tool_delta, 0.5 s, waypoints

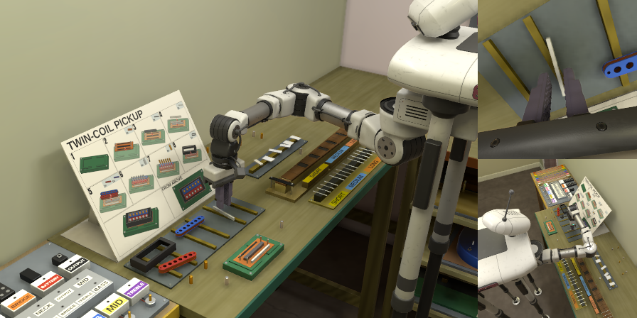R -19 856 1411, 0 100 0, -73 0 -68, 16. Base. Camera 910, 1 45 89, 100 -3 0

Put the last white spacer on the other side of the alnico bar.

R499500524500500497500 B500500500
